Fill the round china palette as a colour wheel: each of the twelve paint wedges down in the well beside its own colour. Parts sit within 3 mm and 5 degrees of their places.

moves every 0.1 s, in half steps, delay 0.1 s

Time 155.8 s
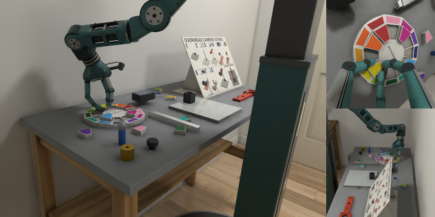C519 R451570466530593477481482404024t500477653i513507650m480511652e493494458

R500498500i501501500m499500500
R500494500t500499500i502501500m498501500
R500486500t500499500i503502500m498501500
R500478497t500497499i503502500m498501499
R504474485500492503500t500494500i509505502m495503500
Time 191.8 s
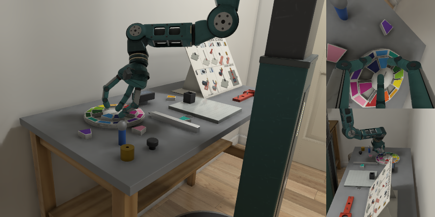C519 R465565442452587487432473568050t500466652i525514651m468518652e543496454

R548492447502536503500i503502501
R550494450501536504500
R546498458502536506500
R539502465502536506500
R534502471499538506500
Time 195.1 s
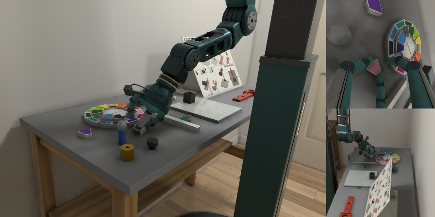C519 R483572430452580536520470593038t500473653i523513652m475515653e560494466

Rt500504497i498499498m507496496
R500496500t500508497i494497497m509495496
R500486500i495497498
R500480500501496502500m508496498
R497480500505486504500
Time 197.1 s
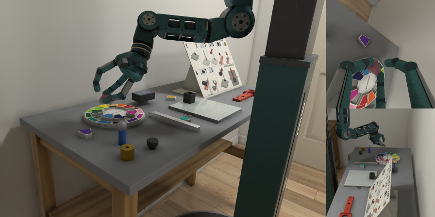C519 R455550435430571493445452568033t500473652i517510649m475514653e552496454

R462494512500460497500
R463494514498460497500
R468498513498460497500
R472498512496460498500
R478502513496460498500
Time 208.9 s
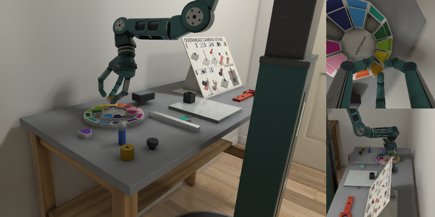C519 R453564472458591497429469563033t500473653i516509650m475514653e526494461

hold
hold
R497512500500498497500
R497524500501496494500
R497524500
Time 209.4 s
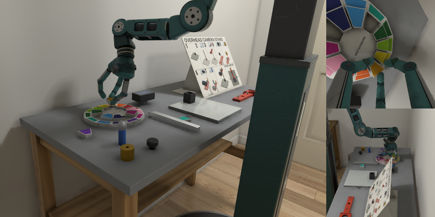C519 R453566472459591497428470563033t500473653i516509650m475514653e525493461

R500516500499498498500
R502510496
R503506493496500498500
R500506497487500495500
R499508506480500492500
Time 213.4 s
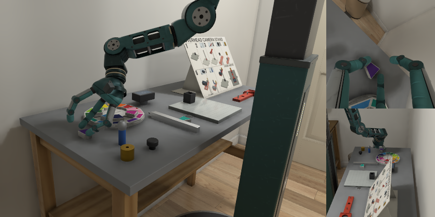C519 R446570416443572461422465552052t500466652i529517652m469518653e524494452

R504512502
hold
hold
hold
Rt500505500i495497500m506497499
Rt500511500i491495500m511494499
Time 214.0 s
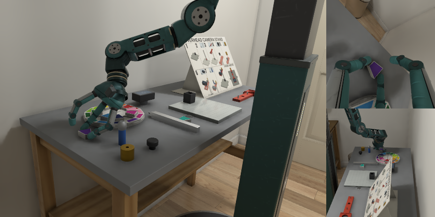C519 R446572416443572461422465552052t500466652i529517652m470518653e524493452

Rt500511500i490494500m511494500
Rt500503500i499499500m502499500
Rt500502498i498499498m505497497
Rt500503497i497498497m507496496
R500496500t500507497i493496497m509495496
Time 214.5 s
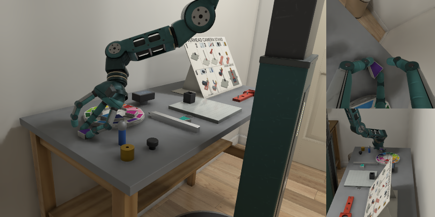C519 R446572416443572461422465552038t500472652i522513652m475514653e524493452

R500486500i495497499m508496498
R500484500501496502500
R501488502503488505500
R500492503505478507500
R500492503506468508500
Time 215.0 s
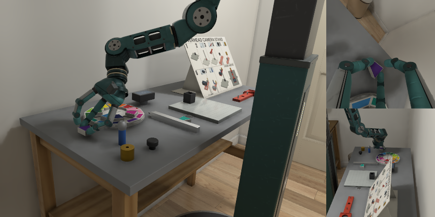C519 R447569416443572459420463547033t500473652i516509650m476514653e525494452

R501492504509464509500
R505492507509464509500
R506490505507464510500
R507490507507462510500
R509492509506462508500
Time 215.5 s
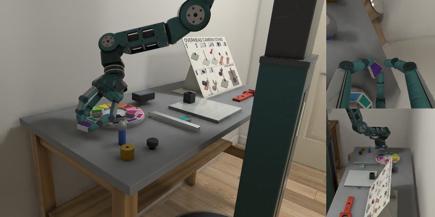C519 R448567417452570447413454517033t500473652i516509650m476514653e521493453

R507492510506462508500
R507490510506462508500
R510490510506462508500
R510490510506464508500
R508492511506464508500
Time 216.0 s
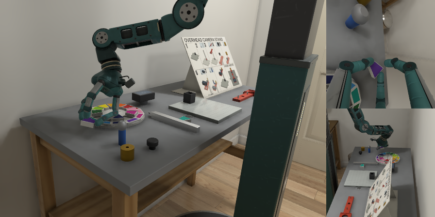C519 R450564420467570436416447485033t500473652i516509650m476514653e517491453

R509492513506462508500
R509492513506462508500
R511492512506462508500
R511492512505462507500
R511492512505462507500t500506499m509495497
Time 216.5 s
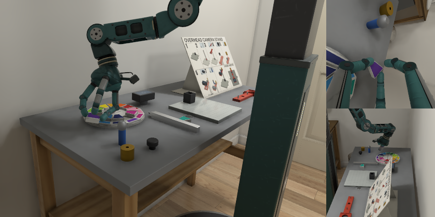C519 R453562423484571431431443456033t500473652i516509650m476514653e513490454

R509492513505462507500
R509494513506462505500
R509494513506462505500
R509494513506462505500
R510494515506462505500
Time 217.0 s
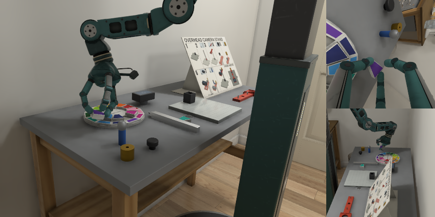C519 R456560426504574433453442433033t500472653i516509650m476514653e509488453

R512496514506462505500
R512496514505462504500
R510496515507462503500
R510496515507462503500
R510498515507462503500
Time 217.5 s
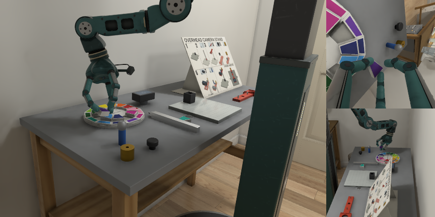C519 R460559430524578442481445419033t500472653i516509650m476514653e507487452

R510498515506462501500
R510498515507462500500
R512498516507462500500
R512498516507462500500
R510498515507460500500
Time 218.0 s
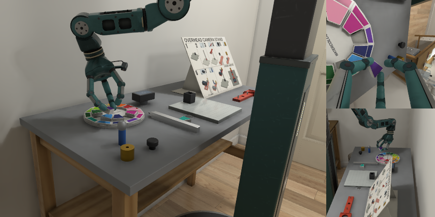C519 R463559435541581457510450414033t500472653i516509650m476514653e505486450

R510500515506460498500
R512500516506462498500
R512500516508462497500
R512502516508462497500
R512502516507462495500
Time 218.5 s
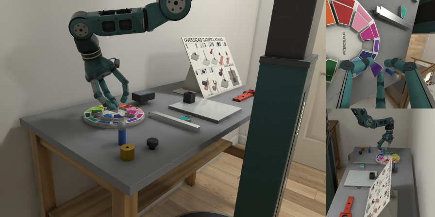C519 R466559439554582479539454420033t500472653i516509650m476514653e505486447

R512504516507462495500
R512504516507462495500
R513504515507464495500
R512504516507464495500
R510506515507462495500
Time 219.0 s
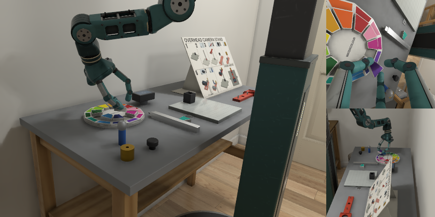C519 R470560444560580503562456434033t500472653i516509650m476514653e507487445

R509506513507462495500
R511508512507462495500
R508508511507462495500
R509508509508462494500
R506508508508464494500
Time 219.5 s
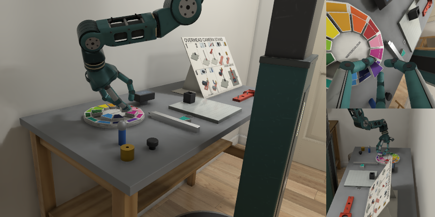C519 R472562448558576529579457456033t500472653i516509650m476514653e512488443

R506508505507468495500
R504506502505474497500
R502506499503480498500
R502504499503488498500
hold
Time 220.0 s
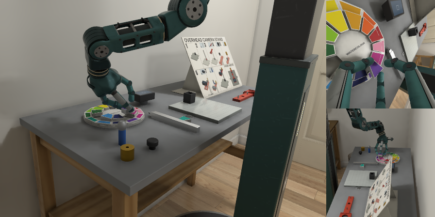C519 R473563450552572546586455474033t500472653i516509650m476514653e515490441

Rm507494497
hold
Rm507494497
R500506500m507494497
R500518500m507494497
R502522499m507494497
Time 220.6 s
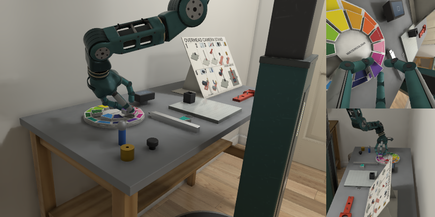C519 R473564450551572547586455475033t500472653i516509650m476514653e515490441

R499520498m507494497
R498514501501498502500m507494497
R495508503m507494497
R497504502506500505500m507494497
R502506499513500515500m507494497
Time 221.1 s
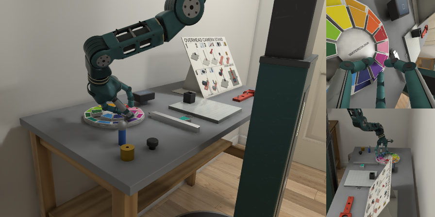C519 R472568450551572548586456475033t500472653i516509650m476514653e513489440

R505508497514500517500m507494497
Rm507494497
R502502499502500503500m507494497
Rm507494497
Rm507494497
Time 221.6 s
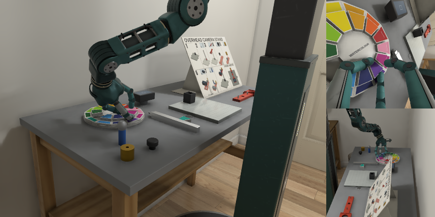C519 R473569450544572554590466472033t500472653i516509650m476514653e514489439

Rm507494497
Rt500503499m504497499
R500500500t500499500m501500500
R500498500i501501500m499500500
R500496500t500498500i502501500m499501500
R500492500t500498500i503502500m498501500
R500482500t500497499i503502500m498501499
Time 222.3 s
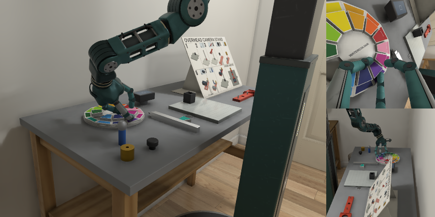C519 R473569450544572554590466472036t500471653i517510650m474515653e515489439

R510474500t500494499i509505501m495503499
R528470502t500496500i510506502m497502500
R556474502498502504500i509505502
R581484504493500507500
R599492508488500511500i503502501
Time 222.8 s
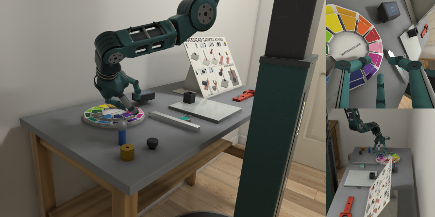C519 R478563450543573553590467472050t500465652i527515652m470517653e524493443

R604498512484498512500
R604500515482498513500
R602502516480498514500
R596504518480498514500
R583506517482498513500
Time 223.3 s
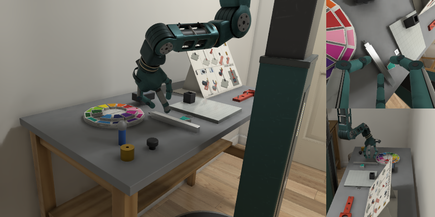C519 R504562452533584542594474478052t500465653i529517652m470517653e555495460

R568508516485498510500
R550512511487500506500
R529512506492500503500
R511508502
hold
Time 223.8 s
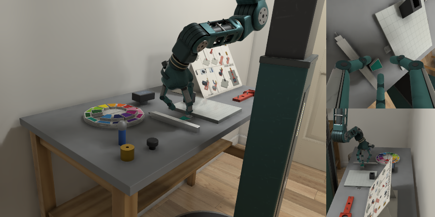C519 R519565456525591532596480482052t500465653i529517652m470517653e571490474

hold
hold
R512516499t500501500i499499500m502499500
R520532498t500505499i495497499m506496498
R519536499t500503500i498499500m503498500
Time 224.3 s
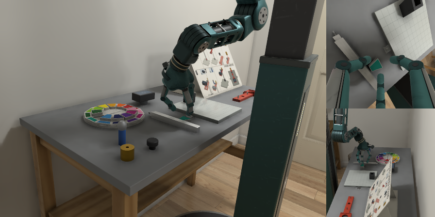C519 R520566455526591532596479482052t500465653i529517652m470517653e571490474

R508528501t500502499i498499499m503498499
R501518502t500505499i494497498m506496498
R500510500t500501500i498499500m502499500
Rt500504499i495497499m505497498
R500502500t500498501i503501501m496502501
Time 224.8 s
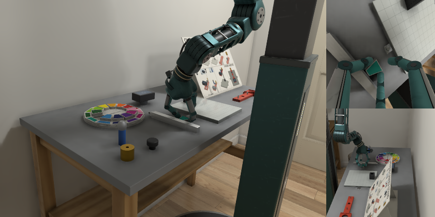C519 R523573456526591532596479482038t500471652i524514651m477513651e569490475

hold
Rt500498501i503502501
Rt500502500i499499501m501499501
Rt500508500i493496501m507496501
R498498501t500512500i490494500m510494500
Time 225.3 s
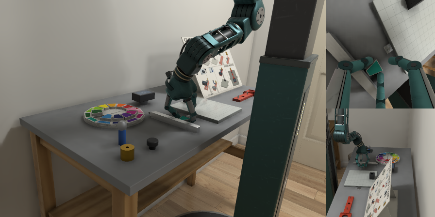C519 R523573456526591532596479482043t500470652i526515652m474515652e569490475

R500490503t500502500i497498499m503499499
R500482503500502500500t500503498i496498497m506497496
R501474502500508500500t500503497i498499497m507496495
R500468503498518501500t500508497i494497498m509495497
R500468503498528501500
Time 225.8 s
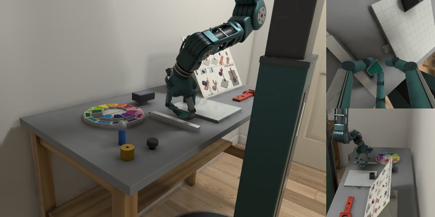C519 R522570456526591531596480480030t500474652i518510650m479512652e570489476

R497472502500534500500
R489480495500536500500
R485486489500536500500
R480490482500536500500
R476494480500536500500
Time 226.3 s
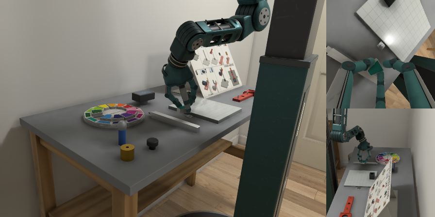C519 R521563455533592521586480453026t500476652i513508650m478512653e570491470

R472496478500536500500
R470496475500536500500
R468496471500536500500
R465500471500536500500
R462502468500536500500
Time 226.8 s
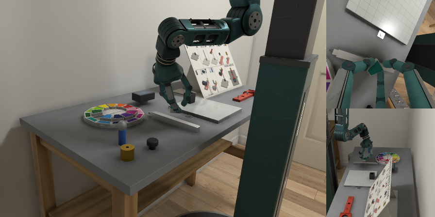C519 R514562449538592509566480428026t500476652i513508649m478512653e561494462

R460502467500536500500
R457504467502536499500
R457506467500536500500
R457510467499536498500
R460512472499534498500
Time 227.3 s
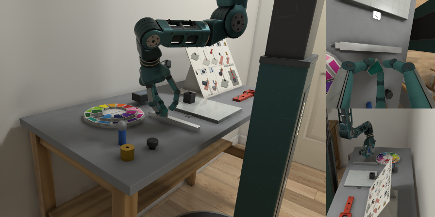C519 R504563440539592497540480410026t500476652i513508649m478512653e547496454

R467516477499532498500
R477518485500528500500
R487516492502522499500
R495512496500516500500
R499506498500510500500
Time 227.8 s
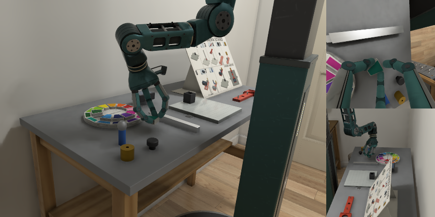C519 R496567434538591486514479403026t500476652i513508649m478512653e536496450

R500502500
hold
hold
R500512500500498503500
R499524498499498506500
R500524500
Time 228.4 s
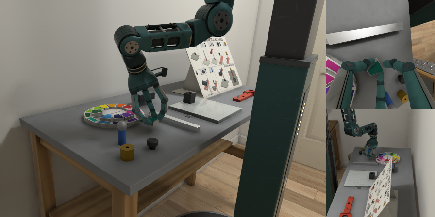C519 R496569434537592485511479403026t500476652i513508649m478512653e536495449

R498516501
R498512501
R499508498
hold
hold
